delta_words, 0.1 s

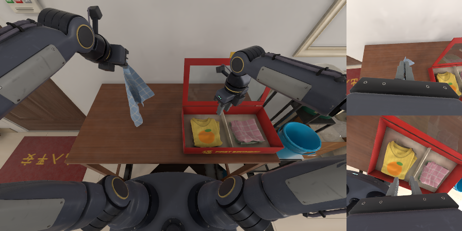R 209 431 337, 1 100 0, 87 0 49, 30. L -187 280 437, 10 74 66, 99 0 -16, 2. Base. Head 0 54. Camera 649, 0 81 58, 100 0 0

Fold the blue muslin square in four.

R right 0 L left 5 up 12 near 11 tipaway 1 ccw 3 close 2 E500500
